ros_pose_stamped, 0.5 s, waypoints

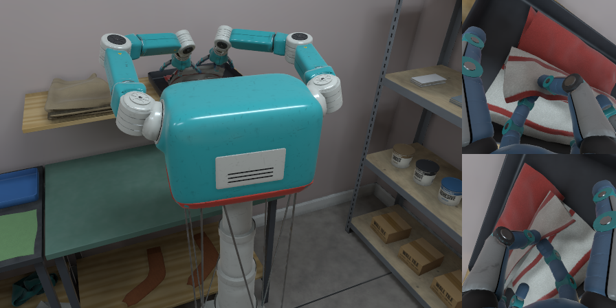R 658 -72 1246, 65 4 -76, -76 15 -64, 0, tips 0 -7 120, 75 0 122, 0 5 119, -76 0 122. L 637 87 1246, 65 4 -76, 75 -14 64, 0, tips 0 7 121, 75 0 122, 0 -5 120, -85 0 118. Base. Camera -930 257 1858, 81 -20 -55, -24 -97 0
right_pose: {position: {x: 0.6579, y: -0.0716, z: 1.2461}, orientation: {x: -0.618, y: 0.706, z: -0.211, w: 0.274}}
right_gripper: {position: 0.0000}
right_thumb: {thumb_x: 0.0000, thumb_y: -0.0068, thumb_z: 0.1198}
right_index: {index_x: 0.0753, index_y: 0.0000, index_z: 0.1221}
right_middle: {middle_x: 0.0000, middle_y: 0.0051, middle_z: 0.1188}
right_ring: {ring_x: -0.0757, ring_y: 0.0000, ring_z: 0.1216}
left_pose: {position: {x: 0.6375, y: 0.0866, z: 1.2463}, orientation: {x: 0.704, y: 0.619, z: 0.275, w: 0.213}}
left_gripper: {position: 0.0000}
left_thumb: {thumb_x: 0.0000, thumb_y: 0.0073, thumb_z: 0.1214}
left_index: {index_x: 0.0749, index_y: 0.0000, index_z: 0.1219}
left_middle: {middle_x: 0.0000, middle_y: -0.0046, middle_z: 0.1198}
left_ring: {ring_x: -0.0849, ring_y: 0.0000, ring_z: 0.1176}
base: {forward: 0.0000, left: 0.0000, turn_left: 0.000}

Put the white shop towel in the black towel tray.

right_pose: {position: {x: 0.6260, y: -0.0718, z: 1.2290}, orientation: {x: -0.626, y: 0.712, z: -0.221, w: 0.229}}
right_thumb: {thumb_x: 0.0000, thumb_y: 0.0025, thumb_z: 0.1139}
right_index: {index_x: 0.0759, index_y: 0.0000, index_z: 0.1216}
right_middle: {middle_x: 0.0000, middle_y: -0.0089, middle_z: 0.1093}
right_ring: {ring_x: -0.0754, ring_y: 0.0000, ring_z: 0.1217}
left_pose: {position: {x: 0.6112, y: 0.0868, z: 1.2298}, orientation: {x: 0.712, y: 0.626, z: 0.224, w: 0.227}}
left_thumb: {thumb_x: 0.0000, thumb_y: -0.0045, thumb_z: 0.1134}
left_index: {index_x: 0.0749, index_y: 0.0000, index_z: 0.1218}
left_middle: {middle_x: 0.0000, middle_y: 0.0115, middle_z: 0.1085}
left_ring: {ring_x: -0.0853, ring_y: 0.0000, ring_z: 0.1173}
